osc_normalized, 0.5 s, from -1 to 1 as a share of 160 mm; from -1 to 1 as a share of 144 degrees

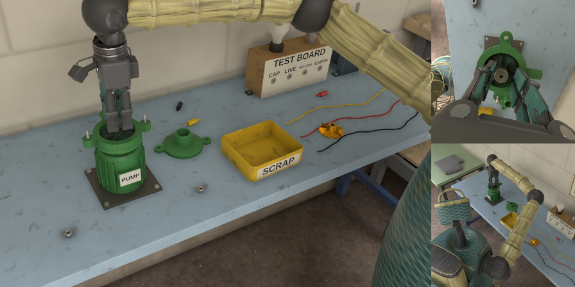R 747 216 962, 0 0 -100, 87 -50 0, 38. Camera 107 717 1519, 47 -63 -62, -78 -63 5

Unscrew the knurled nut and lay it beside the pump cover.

[-0.005, 0.016, 0.002, 0.001, 0.000, -0.286, 0.33]
